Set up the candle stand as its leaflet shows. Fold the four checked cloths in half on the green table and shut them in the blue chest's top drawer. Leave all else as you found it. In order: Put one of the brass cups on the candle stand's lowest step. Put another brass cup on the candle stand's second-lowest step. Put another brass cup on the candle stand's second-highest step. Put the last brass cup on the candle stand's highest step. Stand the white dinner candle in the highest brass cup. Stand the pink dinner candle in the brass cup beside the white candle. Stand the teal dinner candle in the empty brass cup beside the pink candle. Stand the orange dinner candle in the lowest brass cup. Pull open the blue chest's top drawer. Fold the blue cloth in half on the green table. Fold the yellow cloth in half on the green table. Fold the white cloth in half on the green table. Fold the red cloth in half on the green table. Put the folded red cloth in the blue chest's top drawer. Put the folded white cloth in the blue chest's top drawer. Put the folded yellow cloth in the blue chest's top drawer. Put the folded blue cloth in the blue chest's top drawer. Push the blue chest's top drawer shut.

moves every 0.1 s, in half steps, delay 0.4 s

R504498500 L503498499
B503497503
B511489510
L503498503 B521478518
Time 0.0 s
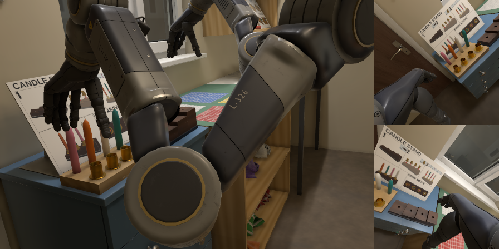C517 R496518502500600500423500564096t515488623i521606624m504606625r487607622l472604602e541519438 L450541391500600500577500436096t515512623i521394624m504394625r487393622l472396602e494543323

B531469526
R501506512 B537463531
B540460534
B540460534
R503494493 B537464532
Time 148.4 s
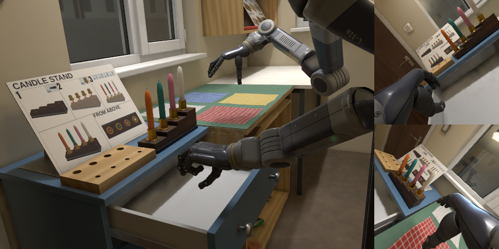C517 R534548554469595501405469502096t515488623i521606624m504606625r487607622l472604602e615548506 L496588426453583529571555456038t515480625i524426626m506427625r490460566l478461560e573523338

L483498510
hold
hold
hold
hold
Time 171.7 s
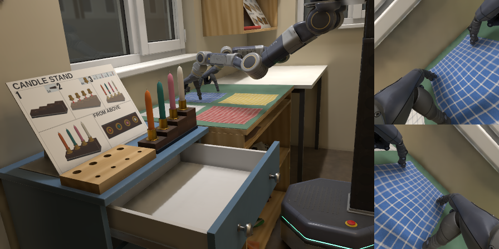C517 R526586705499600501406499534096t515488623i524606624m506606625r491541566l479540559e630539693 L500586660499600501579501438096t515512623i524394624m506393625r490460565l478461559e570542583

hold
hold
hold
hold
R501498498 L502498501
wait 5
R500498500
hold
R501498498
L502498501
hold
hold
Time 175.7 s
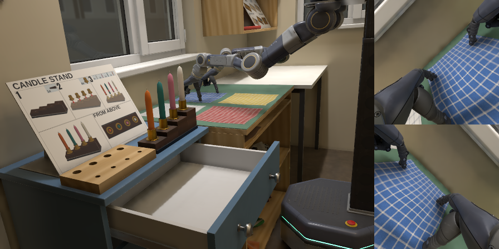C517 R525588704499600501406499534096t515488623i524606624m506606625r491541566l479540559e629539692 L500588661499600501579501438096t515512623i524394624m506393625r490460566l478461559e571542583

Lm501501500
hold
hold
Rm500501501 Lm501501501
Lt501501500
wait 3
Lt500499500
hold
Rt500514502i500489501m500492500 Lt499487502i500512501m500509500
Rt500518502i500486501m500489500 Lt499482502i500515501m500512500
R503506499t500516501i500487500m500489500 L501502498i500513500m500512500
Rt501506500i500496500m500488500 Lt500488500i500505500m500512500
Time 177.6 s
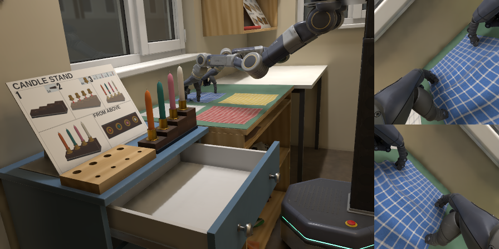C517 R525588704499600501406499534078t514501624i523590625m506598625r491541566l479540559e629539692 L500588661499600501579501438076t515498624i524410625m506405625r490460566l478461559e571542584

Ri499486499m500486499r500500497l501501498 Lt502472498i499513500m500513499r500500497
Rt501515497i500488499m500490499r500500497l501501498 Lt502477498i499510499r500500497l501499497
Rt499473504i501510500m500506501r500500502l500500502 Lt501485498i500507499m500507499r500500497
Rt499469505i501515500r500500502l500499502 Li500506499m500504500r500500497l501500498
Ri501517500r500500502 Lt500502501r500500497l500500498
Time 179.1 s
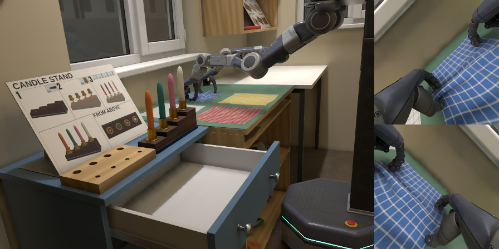C517 R525588705499600501406499534070t515502624i524587625m506587625r490540566l479539560e629539692 L500588662499600501579502438033t516475623i523429625m506426625r490459560l478460554e571542584

Lt500531501i500470500m500471501r500501505l500500503
Rt500490497m500507500 Lt500534497i500470496m500474498r500501503
Rt500494498m500504500 L503510497t501530494i500484497m500482497r500500502l500500502
Rt500499500m500505500 Lt501523493m500488497
Rt500503501 Lt501512496m500490498l500501501
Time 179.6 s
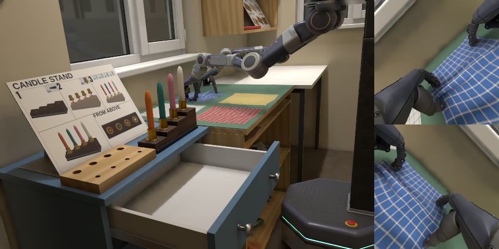C517 R525588704498600501406498534096t515491624i524604625m506602625r490540566l479539560e629539692 L500588662499600501579502438055t515484626i524416628m506412627r490459563l479460557e571542584

Lt500498501
Rm500504499 Lt500492503
Lm500498500l501500500
Lm500499501
Lt500497501i500498499m500500501
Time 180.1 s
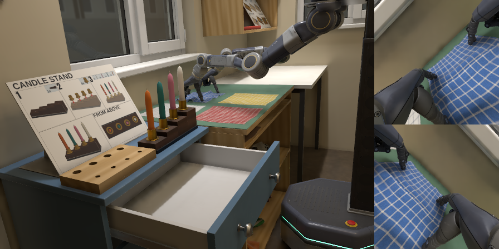C517 R525588704498600501406498534096t515486622i524606624m506605626r490540566l479539560e629540692 L500589661499600501579501438096t516521620i524395625m506389624r490459566l478461559e571542584

Rt500502501 Lt499497501m499501501
Lt499497501m499502501
hold
Li500497499m500503501
Rm500501500 Lt500498501m500503501
Lm500504501
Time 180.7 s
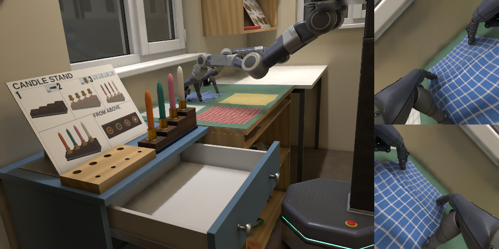C517 R525589704498600501406498534096t515487623i524606624m506607625r490540566l479539560e629540692 L500589661499600501579501438096t515513623i524397625m506389625r490459566l479461559e571542584

Lm500505501
hold
Lm500506501
Rm500500501 Lt500497501
Lm500507501
Rt499502500
Lt501497501m500507501
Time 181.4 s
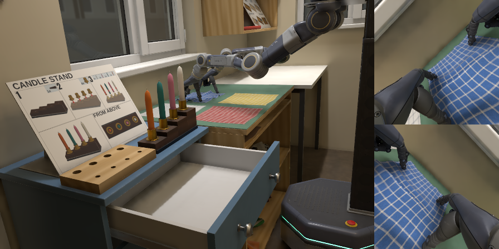C517 R525588704498600501406498534096t515488623i524606624m506607625r490540566l479539560e629540692 L500589662499600501579501438096t515512623i524395625m506391625r490459566l479461559e571542584

Rt499501500
hold
Rm500501499 Lm500506501
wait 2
Rt501500500 Lt500498501m500507502
hold
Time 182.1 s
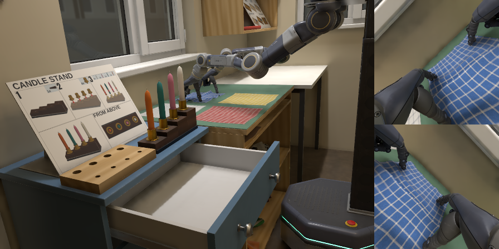C517 R525588704498600501406498534096t514489623i524606624m506607626r490540566l479539560e629540692 L500589662499600501579501438096t515512623i524395625m506393625r490459566l479461559e571542584

L503504497
Rm500500501 Lt500499500
hold
Rt500500499 Lm500506501
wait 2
Rt500500501
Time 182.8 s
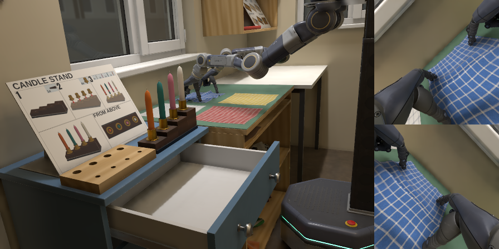C517 R525589705498600501406498534096t515488623i524606624m506607625r490540566l479539560e629539692 L500589662498600501579502438096t515511623i524395625m506394626r490459566l479461559e571542584

Lt500500499
hold
Rt500499500 Lt500502499
Rm500500499 Lt500501501
hold
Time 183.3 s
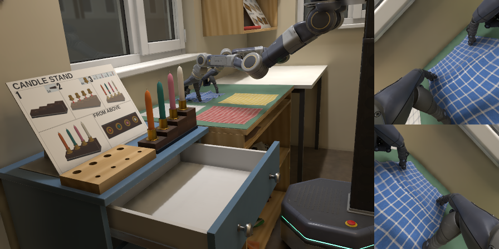C517 R525588705498600501406498534096t515488623i524606624m506606626r490540566l479539560e629540692 L500589662498600501579502438096t515511623i524395625m506394626r490459566l479461559e571542584

Lm500506500
R504500500501500503500 L504502495502500501500
R505498498503500508500 L504500495505500504500
R505496498504500511500 L504496495507500510500m500502500
R505494498503500512500m500500501 L506496496509500510500m500496500
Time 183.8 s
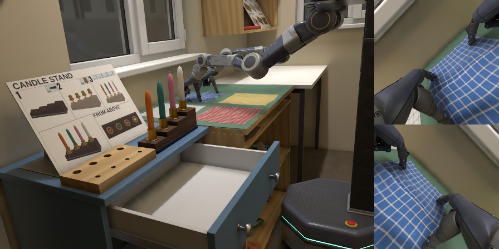C517 R525589705498600501406498534096t515488623i524606624m506606625r490540566l479539560e629540692 L500589662498600501579502438096t515513623i524395625m506394626r490459566l479461559e571542584

R505496498504500511500 L506498496508500508500m500495500
R506498496 L506500496m500496500
R509500495 L509502495m500498500
R512502492 L512502492
R515502491 L517502490
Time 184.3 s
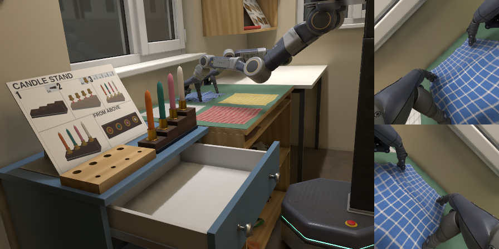C517 R525587704490599503406490534096t515488623i524606624m506607625r490540566l479539560e633543693 L501588661492600506578510439096t515512623i524395625m506397626r490459566l479461559e572546580

R515502491t501497499 L518502488t500503499
R517502492 L517502490
R517502492 L517502490t501504499
R515502491t501497499 L517502490t501504499
R515502491t501496499 L517502490t501504499
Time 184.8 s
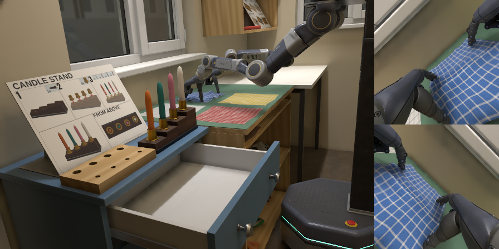C517 R527587703489599504407489534096t514490624i524606624m506606626r490540566l479539560e636545693 L503587660491599507578511439096t515510624i524395625m506394626r490459566l479461559e574549577

R515502491 L517502490t501504499
R515502491 L517502490
R514502493 L517502492t501504499
R510502493t501496499 L511502494
R506502496 Lt502504499
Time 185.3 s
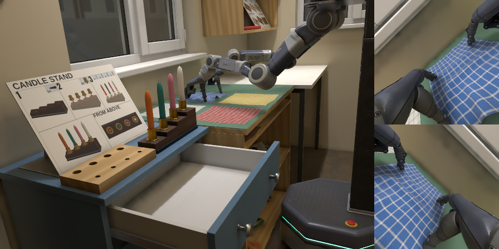C517 R531587701489599504407489534096t515489623i524606624m506606626r490540566l479539560e639548694 L507587657491599507578511439096t515511623i524395625m506394626r490459566l479461559e576553574

hold
hold
Rt501498499
hold
R503496499 L504498500
R503492499 L504494500
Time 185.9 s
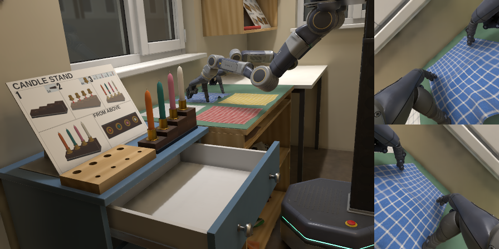C517 R533587700489599504407489534096t515487623i524606624m506606626r490540566l479539560e641550693 L509588656491599507578511438096t515513623i524395625m506394626r490459566l479461559e578555573

R503488499t501499500 L503490499t501501500
R501488498t500501501 L501488498
R501490498t499502501 L501490498t499498501
Lt499498501
R502498501
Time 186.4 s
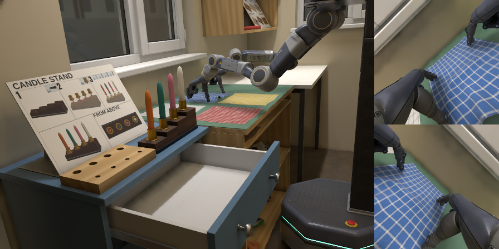C517 R533587700490599504407489534096t516485622i524606624m506606626r490540566l479539560e641550694 L510587656492599507578511438096t516515622i524395625m506394626r490459566l479461559e578555573

hold
Rt500503501i500494501m500497500 Lt499497501i500504501m500503500
Rt500512501i500485501m500488499 L500498500t499489502i500512501m500511500
R501498498i500486501m500489500 Lt500484501i500511500m500511500
R498498499499500497500t499512500i500488500m500488500 L497498503498500499500i500507499m500511500
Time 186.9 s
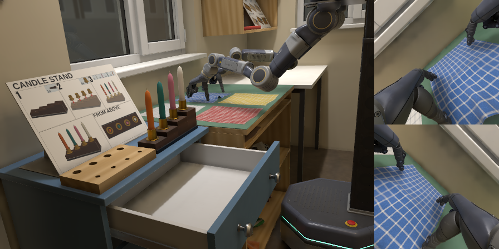C517 R533585700489599504407489534096t515487623i524606624m506606626r490540566l479539560e641550694 L510586656491599507578511439096t516512623i524395625m506394626r490459566l479461559e578555572

R496498500t499512500i500488500m500488500 L494498504496500498500t500491499i500508499m500512500
R495498502497500497500t500513500i500489500m500488500 L491496505497500497500t500488500i500511500m500512500
R495498502497500497500t500511500i500495500m500489500 L489498504497500497500t500493500i500511500m500511500
R495496502498500495500t500504500i500497500m500495500 L489496506497500497500t500495500i500505500m500505500
R495498502t500503500m500497500 L490496507497500497500t500497500i500503500m500504500
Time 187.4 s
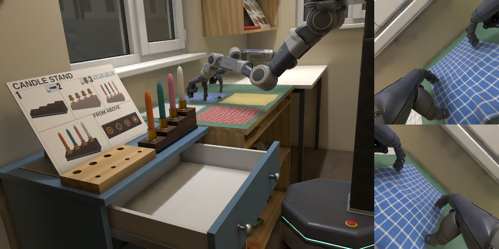C517 R533585700490599504407489534076t515501624i524589626m506594625r490540566l479539560e641549694 L509586656492599507578511438075t515497625i523408626m506406626r490459566l479461559e577554573

R495498502500500496500t500504500i500496500m500498500r500500499l500500499 L489496504497500497500t500495500i500503500m500503499
R495498502498500495500t500501500i500499500m500499500r501500500l500501500 L491498505497500497500t500499500i500501500m500501500
R495498502498500495500r500500501 L491498505497500497500t500496500i500503500m500503500
R497498503500500496500t500499500i500501500r500500501 L489500504497500497500t500501500i500499500m500499500
R497500501499500497500 L491500505499500497500t500501500m500499500
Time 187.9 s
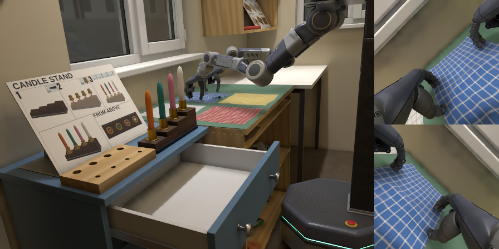C517 R531585701494600502406494534051t515514624i524579626m506580625r490540566l479539560e637546694 L506585658495600504578506438051t515487624i523421626m506420626r490459566l479461559e574549577

R497504501l500499500 L495504502499500497500
R499506502r500500499 L497506501
R501506498500500500500 L500508500
R503506499 L503506499
R503504499 L503504497
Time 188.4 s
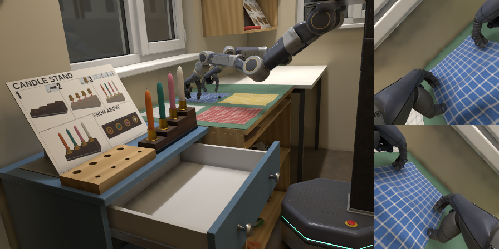C517 R530585702499600501406499534048t515515624i524578626m506579625r490540567l479540560e634543693 L503586660499600501579501438048t515484624i523422626m506422625r490459566l479461559e572545581

R503502499 L503502499
R503502499 L501502498
R501504498 L503502499
R501504498 L503502499
R503502499 L503504499
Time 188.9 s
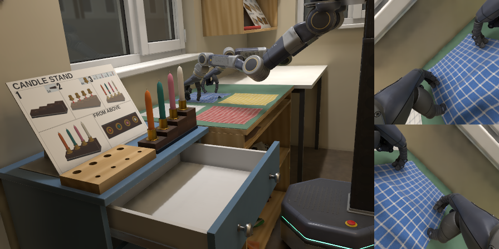C517 R529587702499600500406499534048t515515624i524578626m506579625r490540566l479539560e633543693 L503588660500600501579501438048t515485624i523421626m506421625r490459566l479461559e572544582

R503504499
L503504499
Rt501500500
hold
Lt500499500
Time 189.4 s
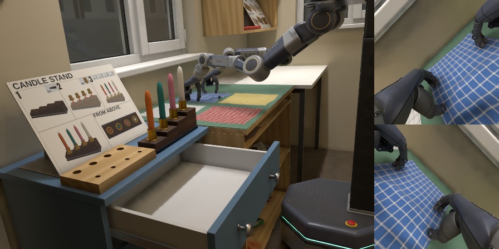C517 R529588702499600500406499534048t515515624i524578626m506579625r490540566l479539560e633543693 L503588660499600501579501438049t515485624i523421626m506421625r490459566l479461559e572545582

hold
R500504500 L500504500
R497504503 L497504501m501500500
R492504503t501501500 L492504503
R489504504 L489504504
R489504506t501504500 L489504506t500496500
R488504508t501506500 L487504505
R490504507t500504500i500499500 L489504504t500495500i501499500m499499501
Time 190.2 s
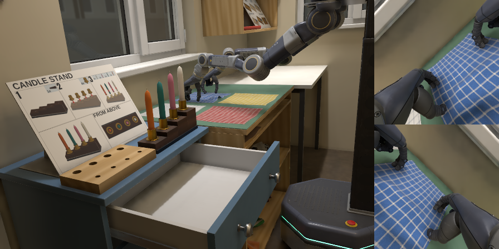C517 R529588702499600500406499534051t515513624i524578626m506578625r490540566l479539560e632543692 L502588660499600500579501438050t515487624i523421626m507422625r490459566l479461559e572544582

R493504506t500508500i500497500m500498500l500500499 L492504503t499494500
R497504503t500512499i499495499m500496499r500500497l501500497 Lt499494500
Rm500496499 Lt500494500
Rt500510499r500500497l501501497 Lm500497501
Rt500499500i501505501m500504501r500500502l500500502 Lt500494499m500496500
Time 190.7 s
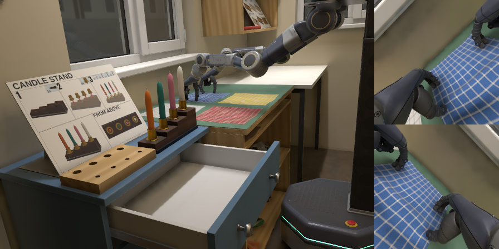C517 R526588704499600500406499534052t516511624i524577626m506578625r490540566l479539560e629540691 L499588662500600500578501438050t515487625i524422625m506423625r490459566l479461559e571541585

Rr500500502l500500502
Rt500500501i501496500m500496500r500500503l500500503 L498504499t500492499i499505500m500504500
R499504502i500495500m500495500 L498504499t500494500m500504500
R498504504t500501500i500494500m500495500 L496504498i500505500m500504500
R498504504t500504499i500499500m500500501 L496504500t500497500i500505500m500505500
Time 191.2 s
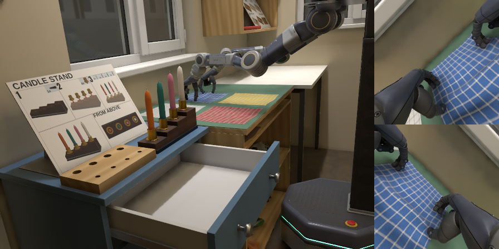C517 R525588704499600500406499534045t515516624i524576625m506576625r490540564l479539558e629540691 L499588662500600500578501438048t515485624i524421625m506422625r490459566l479461559e570540586

R496504505t500517497i499494498m500495498r500500498l500500498 L495504502t500496500i500505500m500505500
R493504506t499506500i500499500m500497500r499500500l500499500 L493504501t500492499m500502499
R491504505i500499500m500499500l500500501 L493504501t502479496i499509498m500507498r500500497l500500498
R492502503t501513498i499494499m500494499r500501499l500500499 L492504503t503468491i498514496m500512496
R496504505t502527493i498487497m500488496r500500497l501500497 L492504503t502475493r500500497l501500497
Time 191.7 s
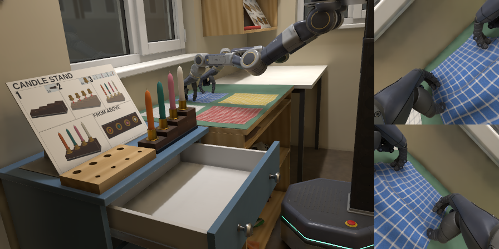C517 R524588704499600500406499534042t516515624i524570625m506572625r490540566l479539560e628539691 L498588663499600500579501438039t515482624i524428626m506428625r490459566l479461559e570539587

R497504503t502529492i499487497m499488496r500500497l501501497 Lt500492498i500506499m500505499r500500497
R497502501t501517495m500493498r500500497l501501497 L498500499t499504502i500502500m500500501l501500498
Rt500500501i500497500m500498501r500500497 Lt499507503i500501501m500499502r499500497l500500498
Rt499495503i500499501m500500502r500500497l500500498 Lt499507503i500499501l500500498
Rt499494503i500500501r500500497l500500498 Lt499506503i501498502m500499502r500499497l500500498
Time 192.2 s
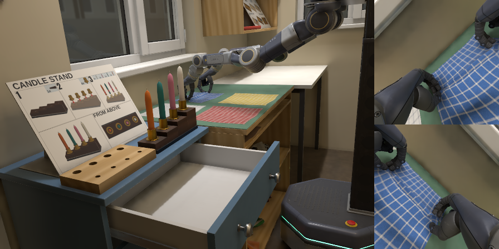C517 R522588706499600500406499534020t516528623i523562624m506563623r490540564l479539558e626537690 L496589664500600501578501438001t517456619i522440623m506440621r490460563l479461557e570536589

Rt499495502l500500498 Lr500499499l500499499
Rt499496501i501500501m500500501r500501499l500501499 Lt499504501r500499500l500499500
Rr500502500 L503502497t499503501i500499501m500500501r500500502l500500502
Rt500496501r500501501l500500501 Lr500500503
Rr500500502l500500502 Ll500500502
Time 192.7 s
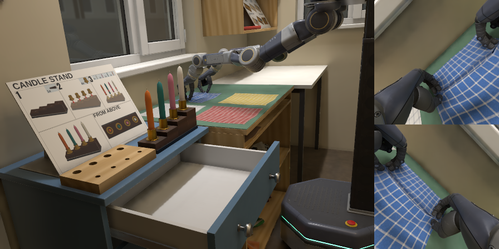C517 R522589706499600500406499534006t516536622i523557624m506558623r490540560l479540554e626537690 L495589664499600501579501438007t516463622i523442624m506440624r490460559l479461554e569535590

R503500499t500497501i500501501m500501501r500500503l501499502 L503502497r500500502l500500502
R503496499i500502501r500500503l501499502 L503498497r500500502
R503490499l500499502 L503492497l501501502
R503486499i500501500r500499502l500500502 L503486499i501499500r500500502
R503484499t500499501i500507500m500506501r500499503l500500504 L503484499t500501500
R503488499t500494501i500512500m500511501l500500502 L503488497
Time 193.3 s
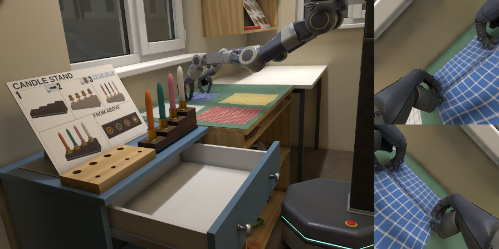C517 R522588706499600500406499534009t515533623i523556625m506557624r490541561l479540555e626537690 L495588664499600501579501438009t515465623i523442625m506440625r490459562l478460556e569535590

Rr500500502l500500502 Ll500500501
Lt500504500i500495500m500497500r500500502l500500502
Lt500509500i500490500m500491500
Lr500501501
R503496497t500496500i500503500m500504500 L503496499t500504500m500496500
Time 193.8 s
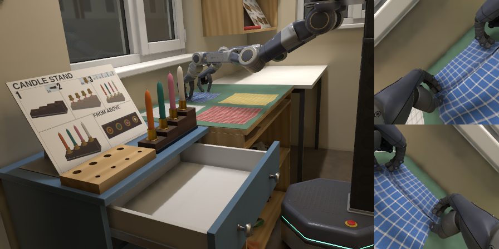C517 R522586706499600500406499534020t515529624i523564625m506564625r490540565l479539559e626536690 L495586664499600501579501438011t515467624i524441625m506440625r490459564l479461558e569535589

R503492497t500492500i500507500m500507500 L503490499t500509500i500491500m500491500
R503488497t500493500 L503486497
R510486493501500503500e507500510 L510486493501500503500m500494500
R516488488503500503500e518510514 L518490488503500503500
R522494484502500505500 L524492484503500503500
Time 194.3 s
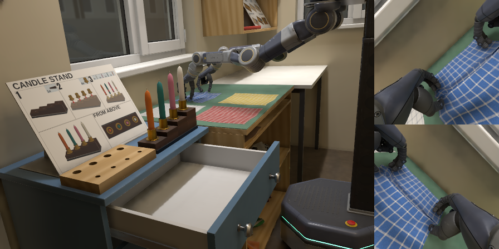C517 R522585706499600500406499534034t515523625i523571625m506571626r490540566l478539560e626536690 L495586664500600500579501438029t515475624i524431625m506431625r490460566l479461560e569535589

R523496482502500505500 L525496483502498505500e506528467
R522498484502500505500 L526498485504500506500
R522498484502500505500 L525498487505500504500
R522498484502500505500 L523498486503500503500
R521502483502500505500 L522500485503500503500
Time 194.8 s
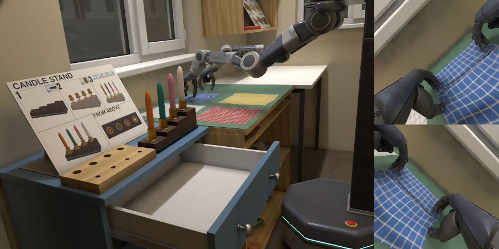C517 R524583704496600502406496534044t515517625i523576625m506576626r490540566l478539560e630539693 L498583662497600502579503438044t515483624i524423625m506424625r490460566l479461560e570541584

R516510488 L518510488503500503500
R510516491 L511518494
R506516496 L503516497
R503514499 L503512499
R502508501 L503508499
